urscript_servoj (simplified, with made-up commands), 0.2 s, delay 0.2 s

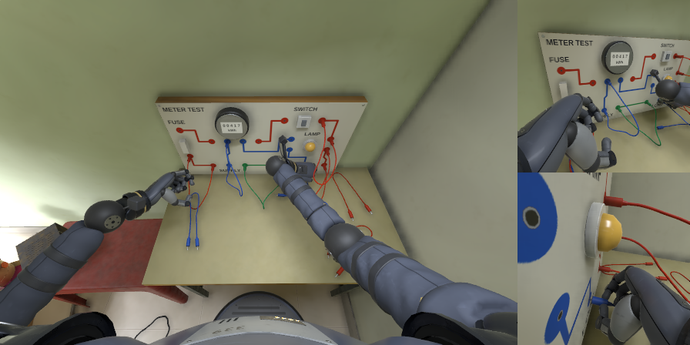R joints 36 -1 -36 56 -34 -93 136, 644 -197 54, 51 -18 -84, -13 -98 13, 1, tips 16 35 106, 19 56 108, 6 45 63, -10 43 56, -22 42 51. L joints -15 51 -4 124 60 -31 30, 449 203 192, 19 -67 -72, -97 0 -26, 17, tips 17 -24 107, 17 -69 108, 6 -43 74, -10 -40 66, -21 -39 60. Torso joints 749. Base. Head 0 52. Camera 124 1 694, 62 0 -78, 0 -100 0
right: servoj([0.6252, -0.0215, -0.6228, 0.9751, -0.5941, -1.6236, 2.3795])
right: rq_move(253)
right: set_thumb([0.016, 0.035, 0.106])
right: set_index([0.019, 0.056, 0.108])
right: set_middle([0.006, 0.045, 0.063])
right: set_ring([-0.010, 0.043, 0.056])
right: set_little([-0.022, 0.042, 0.051])
left: servoj([-0.2581, 0.8819, -0.0730, 2.1716, 1.0536, -0.5415, 0.5306])
left: rq_move(211)
left: set_thumb([0.017, -0.024, 0.107])
left: set_index([0.017, -0.069, 0.108])
left: set_middle([0.006, -0.043, 0.074])
left: set_ring([-0.010, -0.040, 0.066])
left: set_little([-0.021, -0.039, 0.060])
set_torso([0.749])
set_base([0.000, 0.000, 0.0000])
set_head([0.0004, 0.9007])

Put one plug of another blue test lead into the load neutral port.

right: servoj([0.6668, -0.0236, -0.6492, 0.9157, -0.5591, -1.6040, 2.4032])
right: rq_move(255)
right: set_thumb([0.020, 0.053, 0.096])
right: set_index([0.022, 0.040, 0.097])
right: set_middle([0.006, 0.045, 0.062])
right: set_little([-0.022, 0.042, 0.050])
left: servoj([-0.2523, 0.8798, -0.0789, 2.1657, 1.0543, -0.5416, 0.5280])
left: rq_move(210)
left: set_thumb([0.017, -0.025, 0.107])
left: set_little([-0.021, -0.039, 0.059])
set_torso([0.750])
set_base([0.000, 0.000, 0.0001])
set_head([-0.0007, 0.9010])
